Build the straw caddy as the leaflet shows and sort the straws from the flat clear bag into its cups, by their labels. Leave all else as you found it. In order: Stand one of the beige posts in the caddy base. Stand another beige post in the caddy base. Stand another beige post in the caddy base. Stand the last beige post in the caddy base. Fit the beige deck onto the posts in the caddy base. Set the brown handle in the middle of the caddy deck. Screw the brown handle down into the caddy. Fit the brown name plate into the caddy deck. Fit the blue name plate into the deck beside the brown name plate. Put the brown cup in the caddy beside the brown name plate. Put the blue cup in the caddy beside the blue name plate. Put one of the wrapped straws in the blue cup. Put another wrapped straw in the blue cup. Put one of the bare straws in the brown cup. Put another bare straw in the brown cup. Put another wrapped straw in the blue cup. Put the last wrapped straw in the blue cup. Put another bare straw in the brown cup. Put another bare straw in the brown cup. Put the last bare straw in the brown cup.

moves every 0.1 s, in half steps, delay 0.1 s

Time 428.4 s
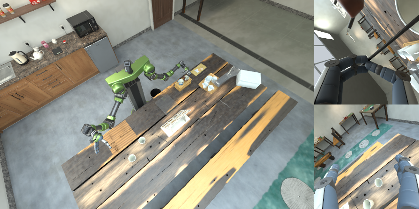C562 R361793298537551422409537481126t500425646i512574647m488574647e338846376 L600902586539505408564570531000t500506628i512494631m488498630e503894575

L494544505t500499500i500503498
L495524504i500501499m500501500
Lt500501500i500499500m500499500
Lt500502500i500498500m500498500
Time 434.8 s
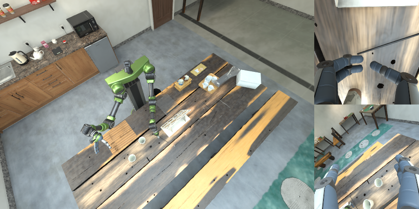C562 R361793297537551422409537481126t500425646i512574647m488574647e338846376 L469947366500600500555500416014t500516630i512485631m488485631e457895468

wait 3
L501496502
L502496503
hold
hold
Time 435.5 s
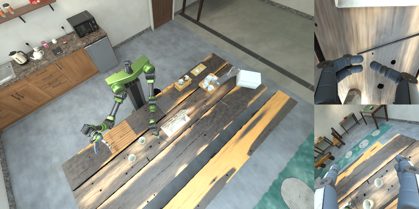C562 R361793297537551422409537481126t500425646i512574647m488574647e338846376 L469947366500600500555500416014t500516630i512485631m488485631e457895468

hold
L501516504
L502534503
L504556505
L504564505
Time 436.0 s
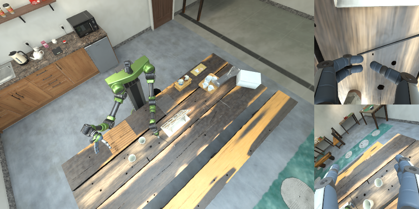C562 R361793297537551422409537481126t500425646i512574647m488574647e338846376 L469949367500600500555500416014t500516630i512485631m488485631e457895468

L502560506
L501546504
L500530503
L500520503
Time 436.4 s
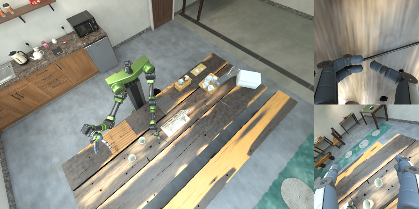C562 R361793297537551422409537481126t500425646i512574647m488574647e338846376 L469959367500600500555500416014t500516630i512485631m488485631e457895468

hold
hold
hold
hold
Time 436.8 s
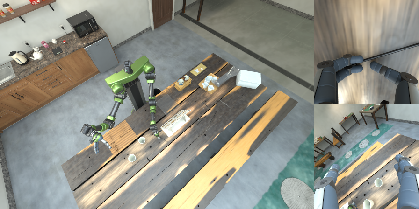C562 R361793297537551422409537481126t500425646i512574647m488574647e338846376 L469961367500600500555500416013t500515629i512485631m488485631e457895468

L500502503500498500500
L500504503500500500500t500497500i500504500m500504500
L500504503500510500500t500496501i500505500m500505500
L499504506501524502500t500496501i500505500m500505500
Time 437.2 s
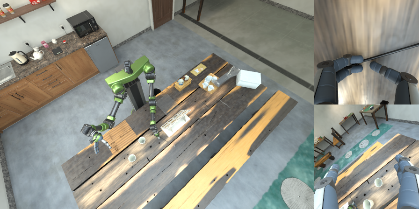C562 R361793297537551422409537481126t500425646i512574647m488574647e338846376 L469961367500600500555500416013t500515629i512485631m488485631e457895468

L499504506501534502500t500496501i500505500m500505500
L499504506500536500500t500496501i500505500m500505500
L501504504500528500500t500496501i500505500m500505500
Lt500500501i500501499m500501500
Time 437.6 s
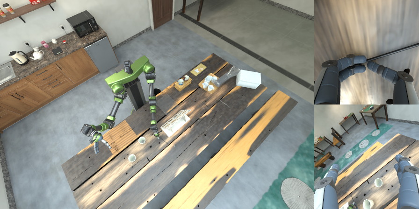C562 R361793297537551422409537481126t500425646i512574647m488574647e338847376 L469961366500600500542500409000t500509629i512491631m488492631e458896469

Lt500497498i500503498m500502499
L501504504t500495497i500506497m500504498
L501498504t500493496i500507497m500505498
L502488506
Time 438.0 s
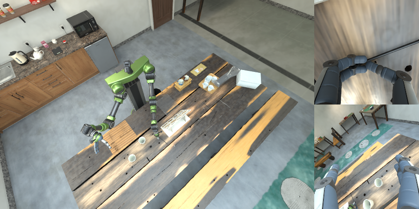C562 R361793298537551422409537481126t500425646i512574647m488574647e338847376 L469961366500600500536500407000t500507629i512492631m488495630e458896469

L501472504
L501454504i500507496
L500436503t500497499i500505498m500501500
L500428503t500498499i500504498
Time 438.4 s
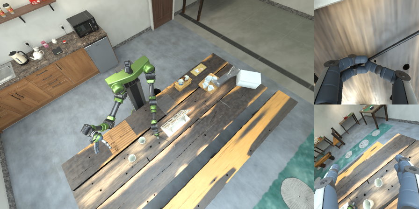C562 R361793297537551422409537481126t500425646i512574647m488574647e338846376 L469958367500600500536500407000t500505628i512493631m488497629e458897470

L500432503
L500446503
L500464503
hold
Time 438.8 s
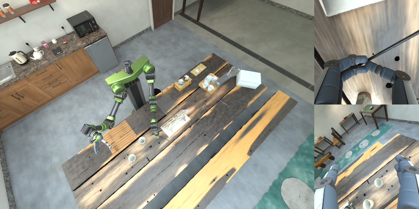C562 R361793297537551422409537481126t500425646i512574647m488574647e338846376 L469949367500600500536500407000t500506628i512493632m488497630e458897470

hold
hold
hold
L509484481498500497500
